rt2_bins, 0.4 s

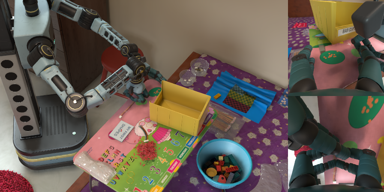R 477 -351 733, 0 -1 -100, 75 -66 1, 0, tips 19 -5 106, 19 4 107, -19 5 107, -19 -4 107. L 561 -302 760, 35 -88 -33, -93 -38 3, 112, tips 19 66 131, 19 -66 131, -19 -66 131, -19 67 131. Camera 275 -1676 2259, 12 66 -75, 98 -18 0

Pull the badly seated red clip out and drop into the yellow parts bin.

0 128 128 128 128 128 128 255 128 129 128 128 128 129 128 127 128 128 129 128 128 128 128 128 128 128 0 128 128 128 128 128 128 128 128 128 128 127 129
